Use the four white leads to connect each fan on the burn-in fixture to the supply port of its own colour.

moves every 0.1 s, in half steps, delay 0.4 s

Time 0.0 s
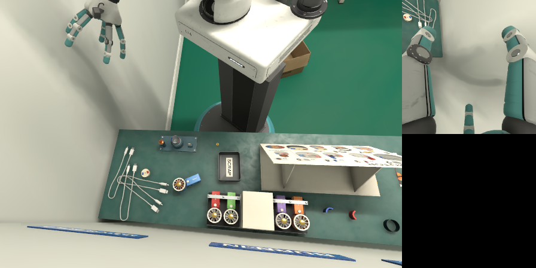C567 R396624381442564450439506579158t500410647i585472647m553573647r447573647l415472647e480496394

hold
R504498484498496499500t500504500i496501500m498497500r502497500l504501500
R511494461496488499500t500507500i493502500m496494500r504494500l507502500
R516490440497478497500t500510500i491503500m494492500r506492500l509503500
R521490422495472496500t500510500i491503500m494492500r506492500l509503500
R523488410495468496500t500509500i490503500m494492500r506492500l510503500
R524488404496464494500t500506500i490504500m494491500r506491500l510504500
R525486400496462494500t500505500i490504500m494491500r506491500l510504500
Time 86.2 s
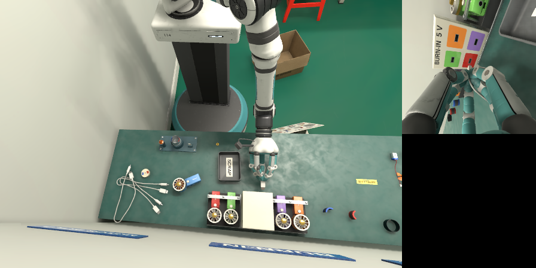C567 R530708284492537407564573524001t500492646i510497646m506507646r495507644l492498646e517587364

R498498495
R499496497
R499496497
hold
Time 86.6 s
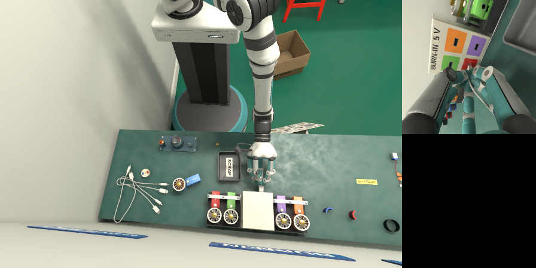C567 R528710280492537407561575525001t500492646i510497646m506507646r495507644l492498646e516589363

hold
hold
R500502500
R500506500
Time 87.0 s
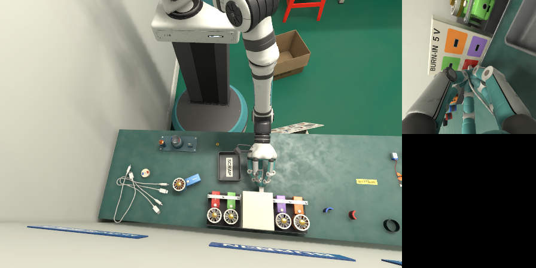C567 R528710279492537407561575525001t500492646i510497646m506507646r495506644l493498646e516589362

R502508501
R503510499
R501512498i488504493
R500512496
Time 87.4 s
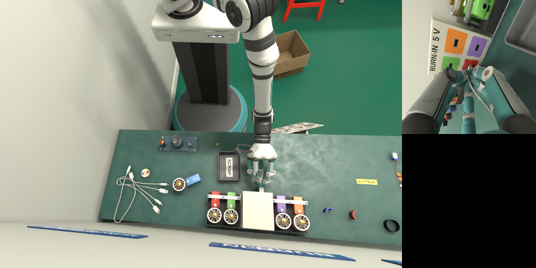C567 R528711279492537407561575525001t500492646i510497646m506507646r495506644l493497646e516590362

R499506487r505493495
R497500480
R494498478
R492496482
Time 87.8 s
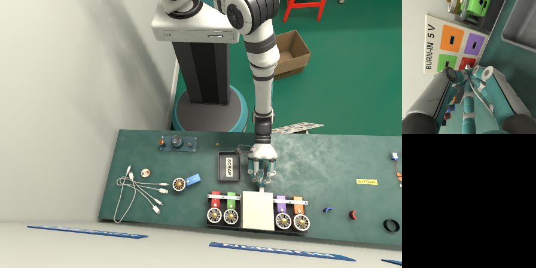C567 R529712280492537407561575524001t500492646i510497646m506507646r495507644l491497647e516592362

R495494481
R499492480
R501494481
R503496482
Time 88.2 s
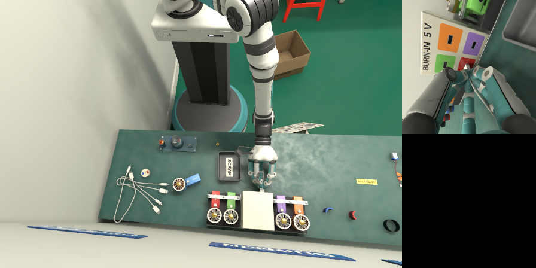C567 R529713278492537407561575525002t500492645i510498646m506509646r495508645l490498647e516593362

R501498481
R499498482
R497496481
hold
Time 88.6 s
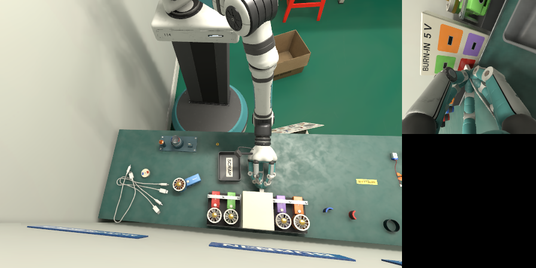C567 R529713278492538408561575525003t500493645i510498646m506509647r495509645l491498647e516593362

hold
hold
R498496488
R500496496
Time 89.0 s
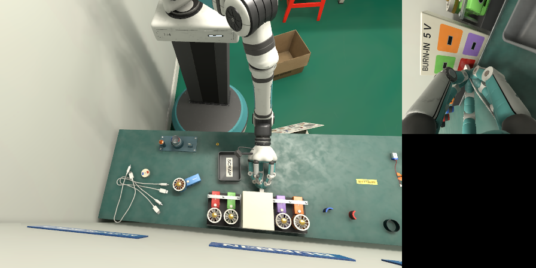C567 R529713278492537408561575525003t500493645i510498646m506509647r495509645l491498647e516593361

R499498502
R499498508
hold
hold
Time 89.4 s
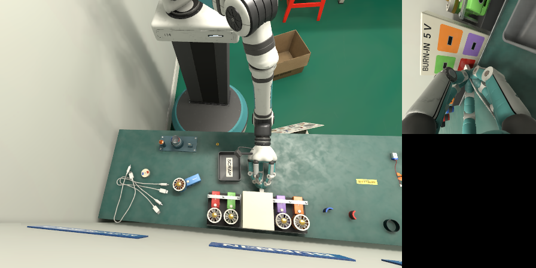C567 R529713278492537408561575525003t500493645i510498646m506509647r495509645l491498647e516593361

hold
hold
hold
hold
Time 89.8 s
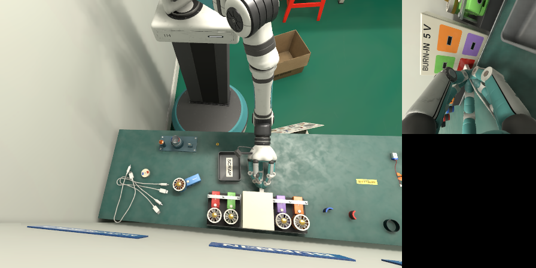C567 R529713279492537407561575525002t500492645i508498646m506508646r495508645l490498647e516593362

R500496506i490503494
R499494508t500502498i495501496m496494495r502495497l508502494
R497494507t500493500i505498499m502502498r496503500l498498498
R497492507t500488501i511496501m506508500r493508502l491496500
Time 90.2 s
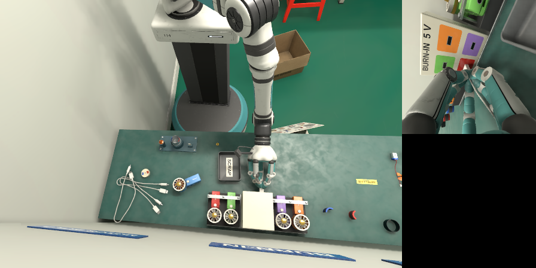C567 R529713279492537407561575524002t500492646i508497645m506508646r495508645l490498647e516593362

R495492507t500489501i511496502m507509501r492509502l491496500
R496494505m506509501
R497494503m503504501r497503501
R496496505t500499500
R496496505l499500500
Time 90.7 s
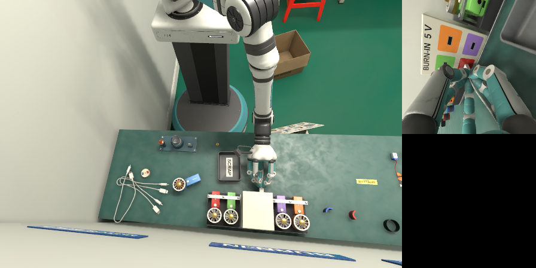C567 R529713279492537407561575525011t500486646i512496645m508511645r493511645l487496646e516592362

hold
R497496503m500499500
hold
Rm499499500
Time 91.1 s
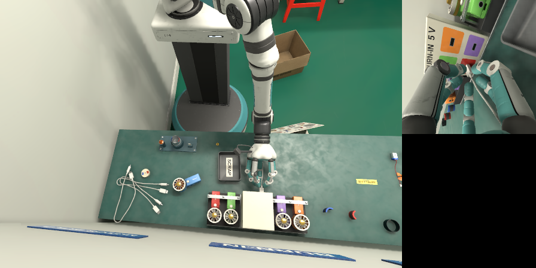C567 R528712280492537407561575525027t500480646i520494647m513518647r487517647l481494646e516591362

hold
R497494503501500498500t500498500i502499500m501501500r499501500l498499500
R491478507502506490500t500494500i505498500m503504500r497504500l495498500
R483460510502514479500t500493500i506498500m504506500r496505500l493498500
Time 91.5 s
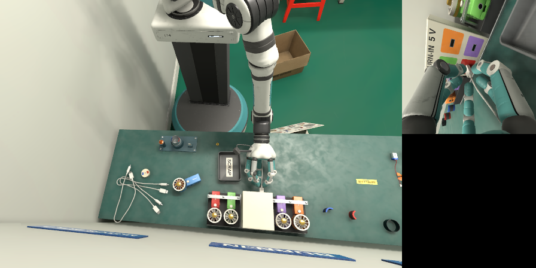C567 R528712280492537407561575525027t500479646i520494647m513517647r487517647l480494646e516590362

R476446516503518471500r497504500
R474442526505522465500i503499500
R482450551508524460500
R493464575510524459500
